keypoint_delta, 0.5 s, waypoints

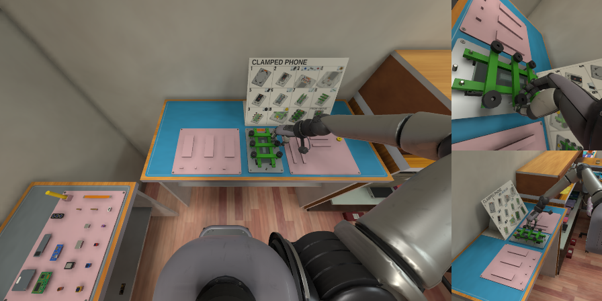R 225 546 369, 0 100 0, -77 0 63, 18, tips 12 23 105, 20 53 105, 5 53 105, -9 36 47. Base. Head 0 59. Camera 602, 0 86 52, 100 0 0

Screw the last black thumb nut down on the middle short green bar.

R501499499464499503535499499t503514496i498493498m500496498r500500500 B500500500
